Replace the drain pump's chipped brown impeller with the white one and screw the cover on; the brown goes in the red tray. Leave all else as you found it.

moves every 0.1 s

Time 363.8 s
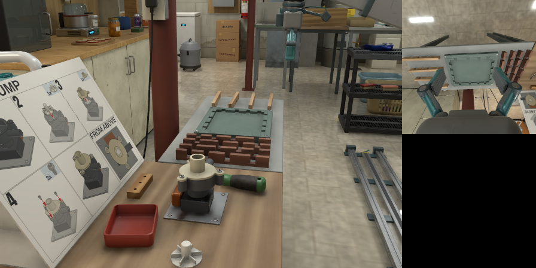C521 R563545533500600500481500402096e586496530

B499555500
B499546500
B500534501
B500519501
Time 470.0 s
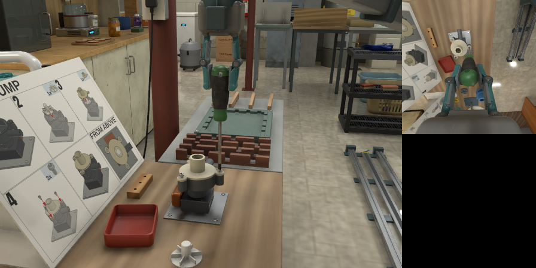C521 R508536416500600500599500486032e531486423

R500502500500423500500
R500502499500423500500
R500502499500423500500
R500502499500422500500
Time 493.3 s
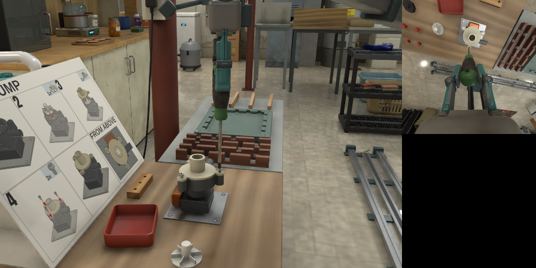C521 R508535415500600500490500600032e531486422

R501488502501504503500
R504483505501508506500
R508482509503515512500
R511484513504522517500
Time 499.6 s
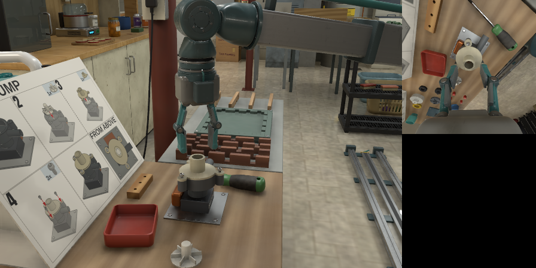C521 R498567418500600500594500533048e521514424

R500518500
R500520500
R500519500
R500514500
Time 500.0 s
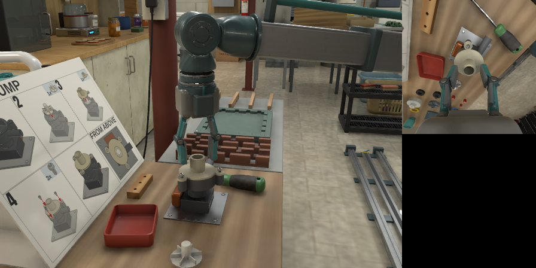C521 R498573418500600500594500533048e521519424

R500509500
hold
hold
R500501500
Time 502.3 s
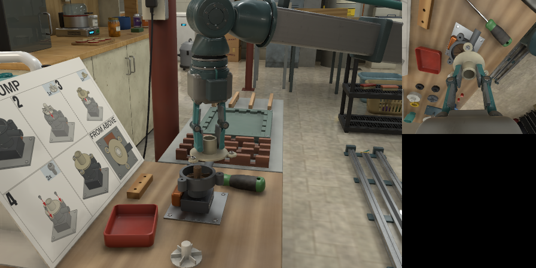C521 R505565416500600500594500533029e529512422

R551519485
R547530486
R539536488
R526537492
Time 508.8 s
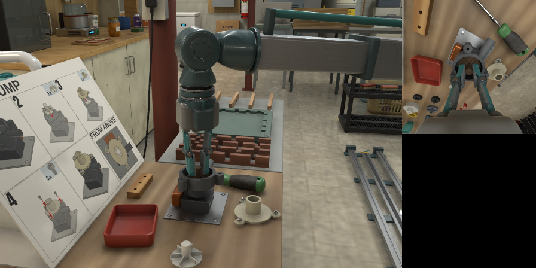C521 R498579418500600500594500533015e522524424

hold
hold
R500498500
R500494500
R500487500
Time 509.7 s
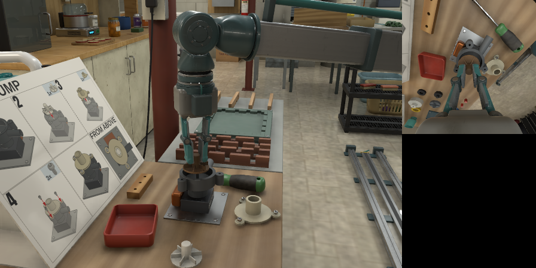C521 R496571417500600500594500533014e520517423

R471488478
R462502472
R457514468
R456523468
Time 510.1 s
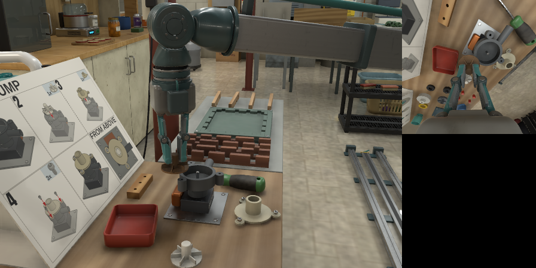C521 R485569408500600500594500533014e509515415

R457529469
R463528472
R469526477
R478520483
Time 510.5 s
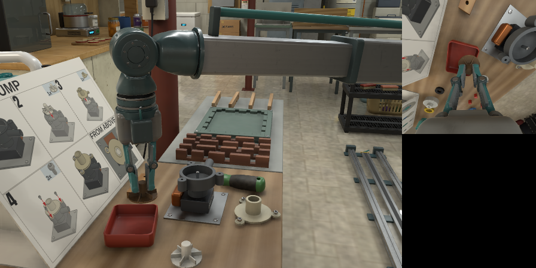C521 R472579398500600500594500533014e496524406

R486513489
R493507494
R497503498
hold
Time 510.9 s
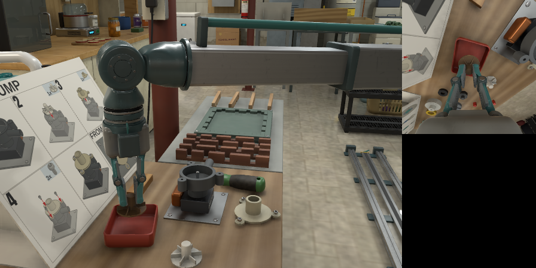C521 R469582395500600500594500533014e492527403

hold
R500503500
R500507500
R500513500
R500518500
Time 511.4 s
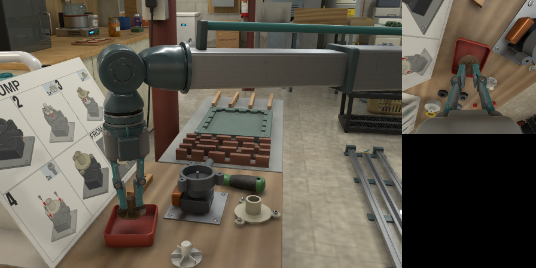C521 R469584395500600500594500533014e492529403

R500520500
R500520500
R500517500
R500513500
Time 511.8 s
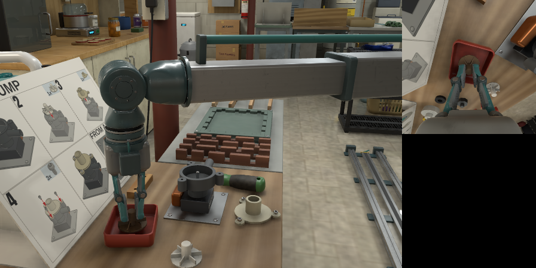C521 R469591395500600500594500533014e492534403

R500508500
R500504500
hold
R500501500500500500517
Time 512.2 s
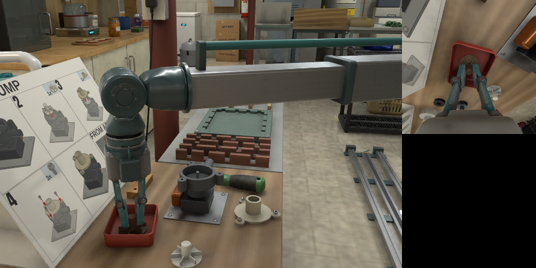C521 R469593395500600500594500533014e492536403

hold
hold
hold
hold
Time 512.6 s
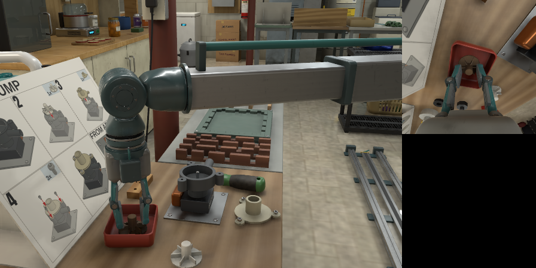C521 R469593395500600500594500533032e492537403

hold
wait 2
R500495500
R501490500
R504483497
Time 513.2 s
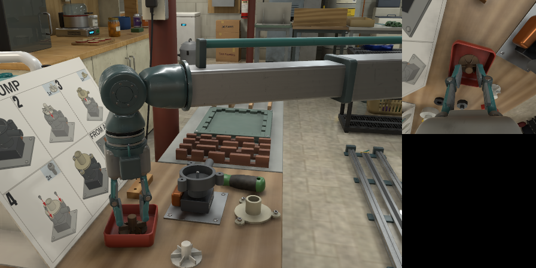C521 R469591395500600500594500533032e492535403

R510478493500500500504
R519477486
R529478478
R540485470
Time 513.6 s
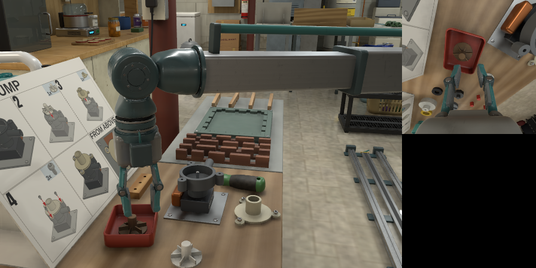C521 R475584390500600500594500533036e497529400

R546492466
R545499467
R539503471
R529504478
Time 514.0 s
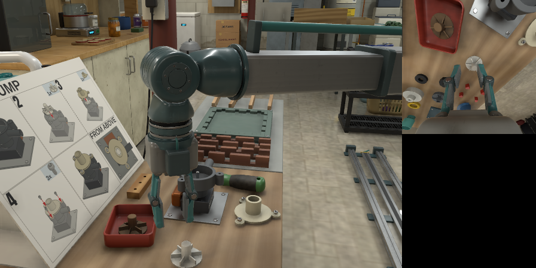C521 R490583380500600500594500533036e512527391

R520504485
R511502492
hold
hold
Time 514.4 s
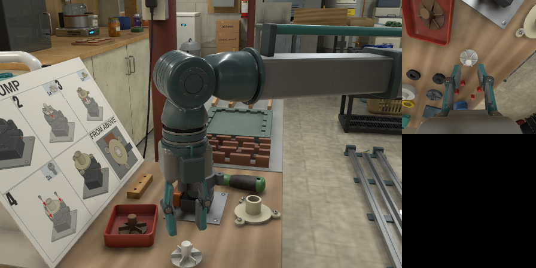C521 R494584377500600500595500533036e517528387

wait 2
R500503500
R500506500
R499511500
R499515500
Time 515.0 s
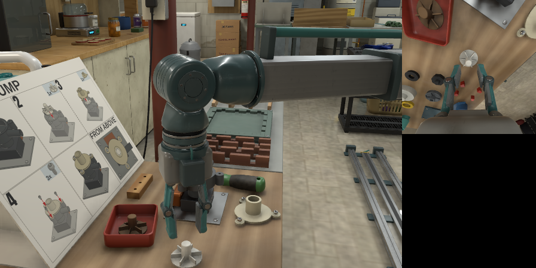C521 R494585377500600500594500533036e517530387

R499518500
R500519500
R500516500
R500513500
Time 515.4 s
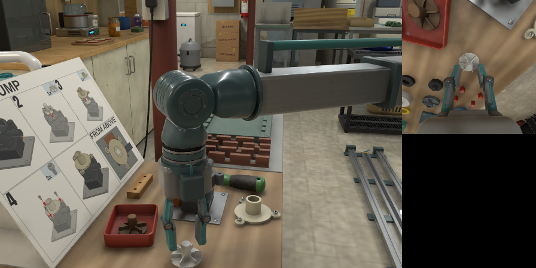C521 R494591377500600500594500533036e517535387

R500509500
hold
R500503500
R500501500
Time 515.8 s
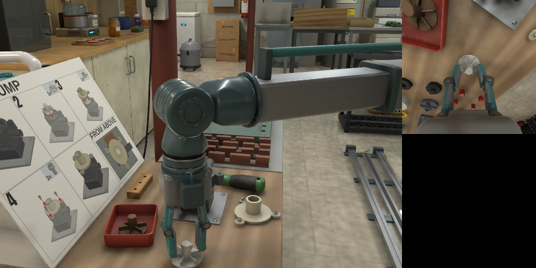C521 R494594377500600500594500533036e517537387

R500500500500500500464
hold
hold
R500500500
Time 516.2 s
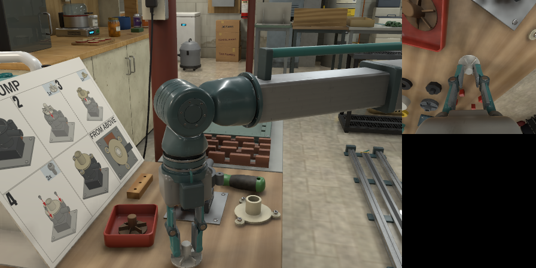C521 R494594377500600500594500533016e517537387

hold
hold
hold
hold
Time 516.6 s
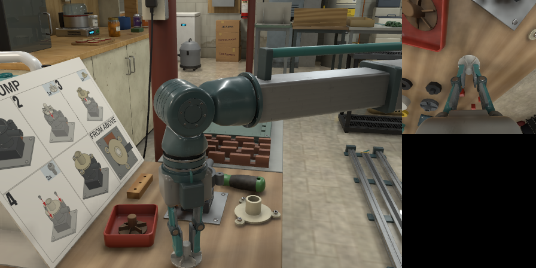C521 R494594377500600500594500533014e517537387

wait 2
R500498500
R500494500
R500485500
R500477501
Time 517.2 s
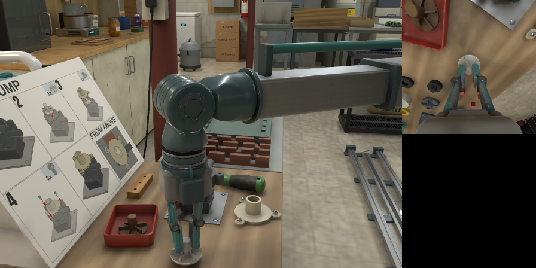C521 R494591377500600500594500533014e517536387

R501469505
R501465511
R503464522
R504466534
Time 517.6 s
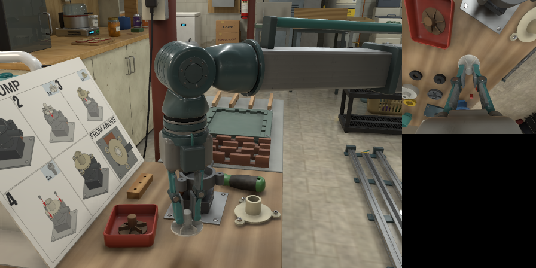C521 R494579381500600500594500533014e517526390

R505471547
R506475555
R507482557
R506488554
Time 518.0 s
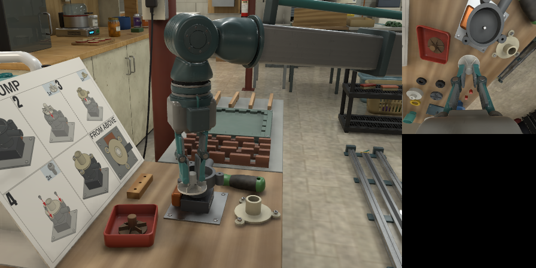C521 R496571399500600500594500533014e519518406

R505494547
R504500540
R504504534
R503506528
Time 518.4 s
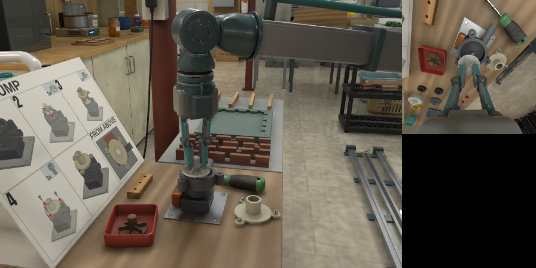C521 R497571413500600500594500533014e521517419

R502505521
R501504514
R501502507
hold
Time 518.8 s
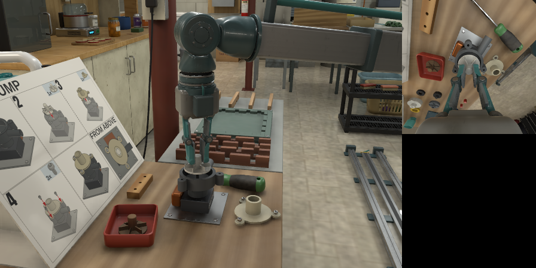C521 R498573418500600500594500533014e521518424

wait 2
R500500500
R500502500
R500504500
R500506500
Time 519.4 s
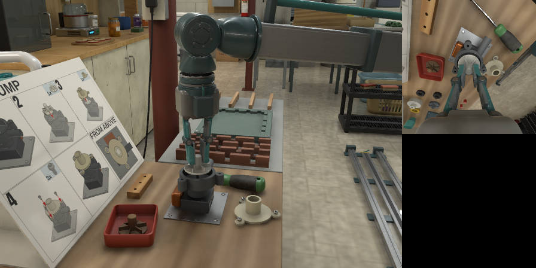C521 R498573418500600500594500533014e521519424

R500507500
R500507500
R500507500
R500507500
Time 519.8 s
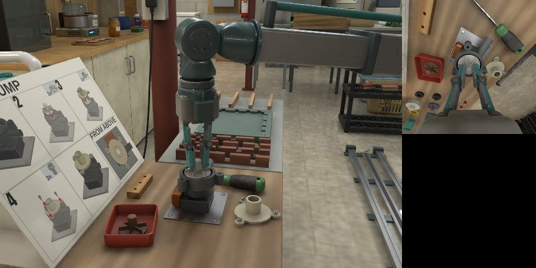C521 R498575418500600500594500533014e521521424

R500507500
R500507500
R500507500
R500507500
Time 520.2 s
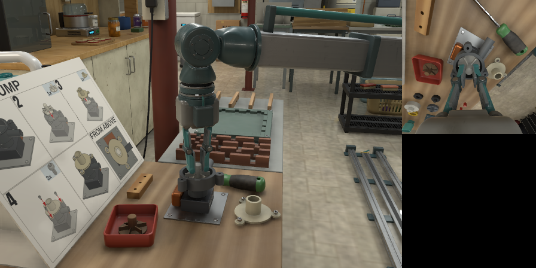C521 R498578418500600500594500533014e522523424

R500507500
hold
hold
R500502500
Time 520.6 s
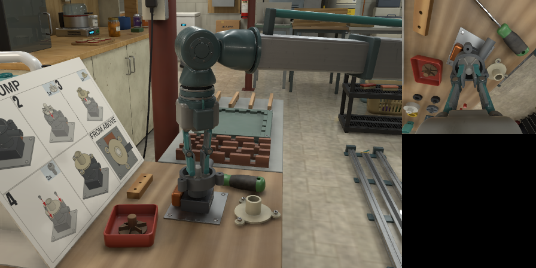C521 R498579418500600500594500533014e521524424

R500500500500500500513
hold
hold
hold
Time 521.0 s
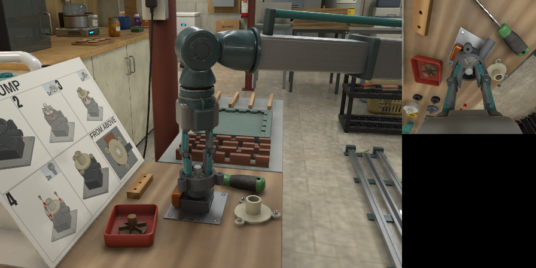C521 R498579418500600500594500533027e522524424

hold
hold
R500495500
R501490500
R505483498
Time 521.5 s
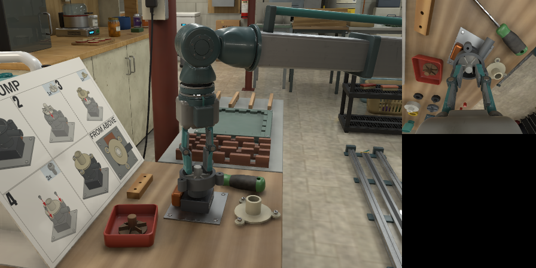C521 R498577418500600500594500533027e522523424

R512480496500500500521
R524482492
R536489489
R547503486500499500500
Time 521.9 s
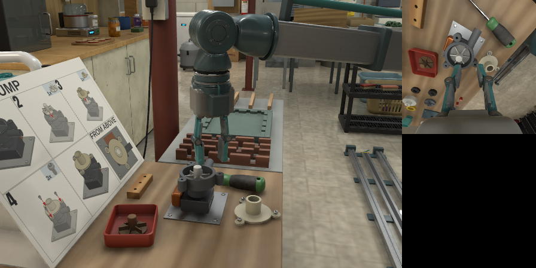C521 R506571415500600500594500533039e528518423

R552518485
R548528486
R540531488
R527526491
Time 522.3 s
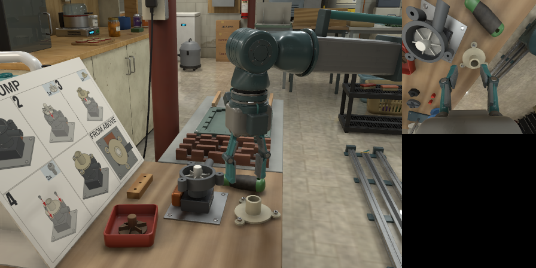C521 R522580411500600500594500534048e544524419

R517520495
R508512497
hold
hold
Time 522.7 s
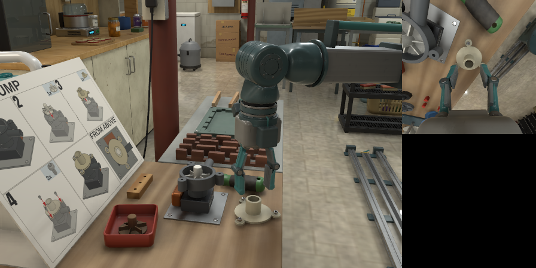C521 R525584410500600500594500533048e548529418

R500500500
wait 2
R500503500
R500506500
R500511500
R500515500
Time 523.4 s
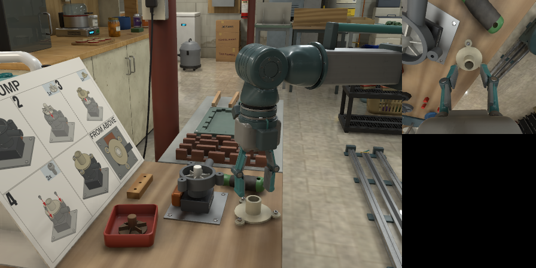C521 R525586410500600500594500534048e548530418

R501518500
R500519500
R500516500
R500513500
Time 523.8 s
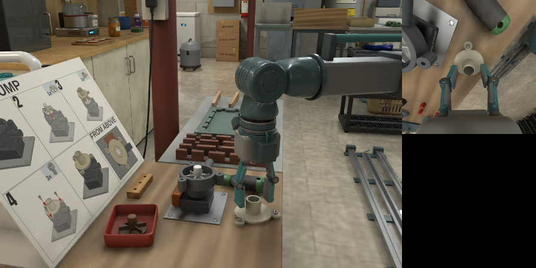C521 R525592410500600500594500534048e548536418

R500509500
R500505500
R500503500
R500501500
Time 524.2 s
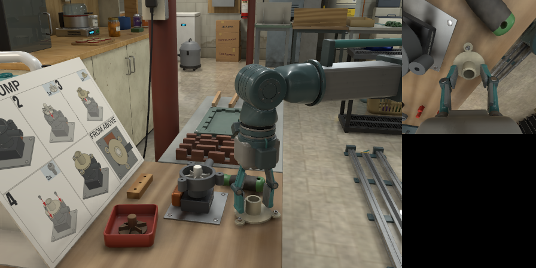C521 R525594410500600500594500534048e548538418

R500500500500500500460
R500500500500500500460
R500500500500500500460
R500500500500500500460
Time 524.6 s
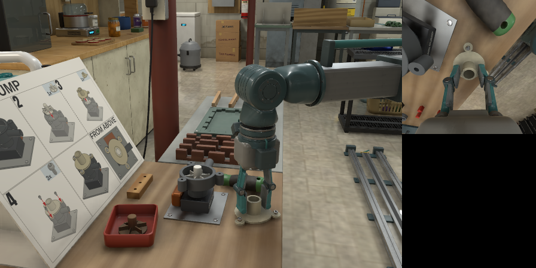C521 R525594410500600500594500534032e548538418

R500500500500500500468
hold
hold
hold
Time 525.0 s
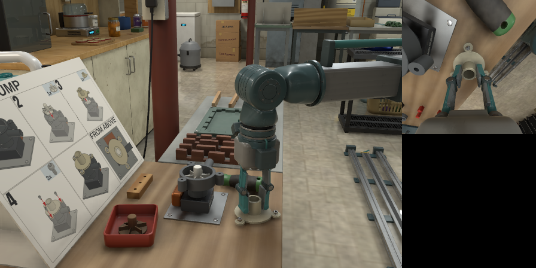C521 R525594410500600500594500534029e548538418

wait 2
R500497500
R500494500
R500487500
R500479500
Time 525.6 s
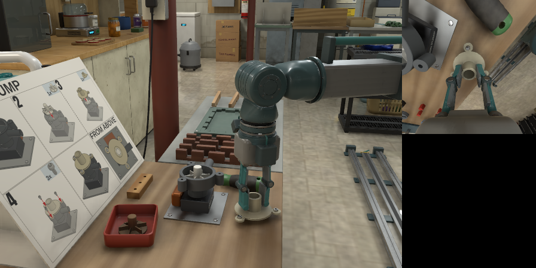C521 R525592410500600500594500534029e548536418

R500470500
R499463500
R496460501
R490460503
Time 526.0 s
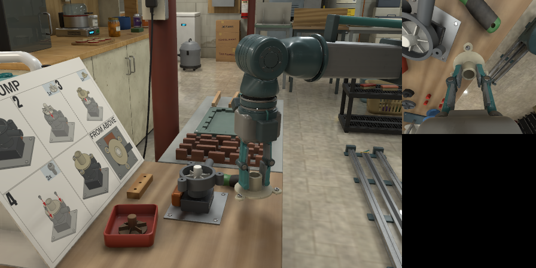C521 R524580410500600500594500534029e548527418

R479463507
R468467510
R458474513
R453482514
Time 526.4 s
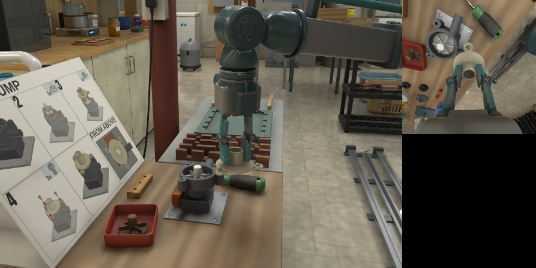C521 R513569413500600500594500533029e539516420

R455491514
R461499512
R470506509
R479511506
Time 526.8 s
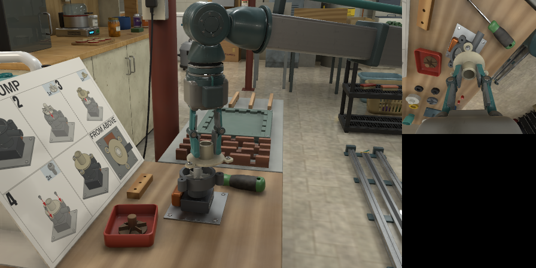C521 R501569417500600500594500534029e525515423

R486511504
R492509503
R495505502
hold
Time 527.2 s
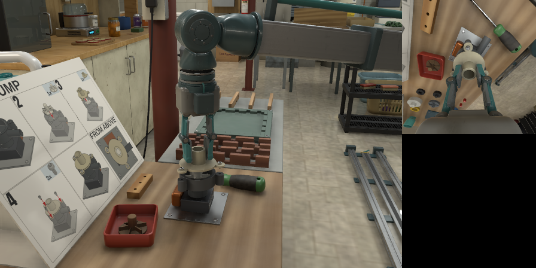C521 R498572418500600500594500534029e522517424

hold
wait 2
R500502500
R501504499
R501507499
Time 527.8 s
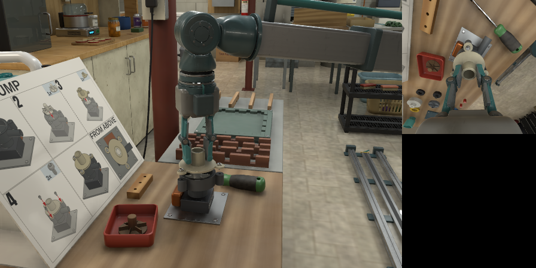C521 R498572418500600500594500534029e521518424

R500507500
R500507500
R500507500
R500507500
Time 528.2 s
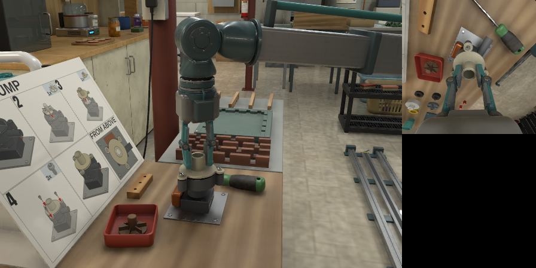C521 R498575418500600500594500534029e522520424

R500506500
R500505500
hold
R500500500
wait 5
R500500500500500500519
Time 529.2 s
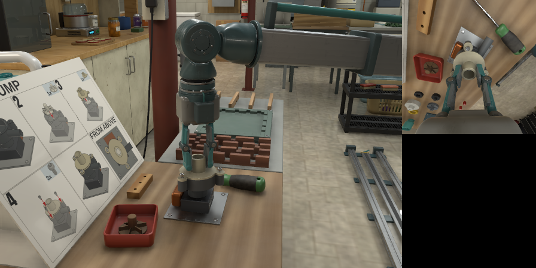C521 R498576418500600500594500534029e522521424

hold
hold
hold
hold
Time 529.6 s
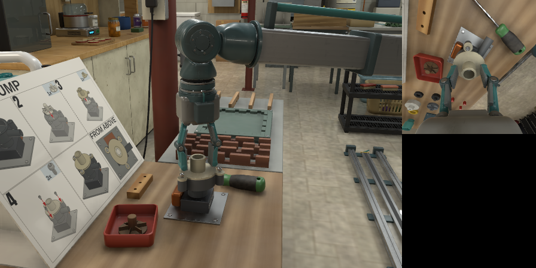C521 R498576418500600500594500534048e522521424

hold
R500497500
R500492500
R500485501500500501500
R502480501501500502500
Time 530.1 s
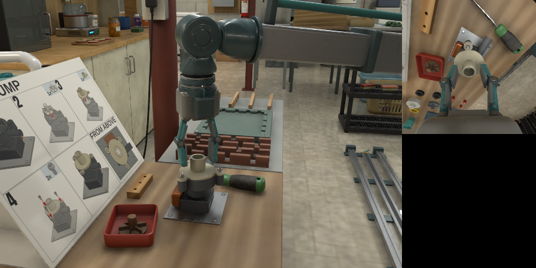C521 R498573418499600500594501534048e522519424

R506476503503499506500
R511475505505499510500
R517479509508497516500
R521484511510495521500
